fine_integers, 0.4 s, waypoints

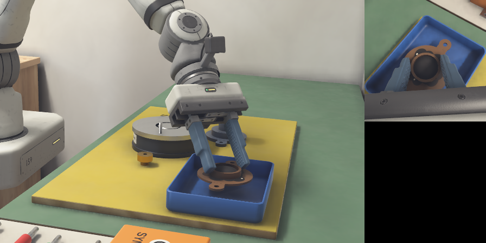R 636 -382 62, 41 -58 -70, -81 -59 2, 45. Camera 694 -1129 325, -16 95 -27, 98 18 4
63552,-38208,6204,23260,-11782,9568,4502

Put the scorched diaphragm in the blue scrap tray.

63572,-37990,4353,23330,-11840,9517,4026
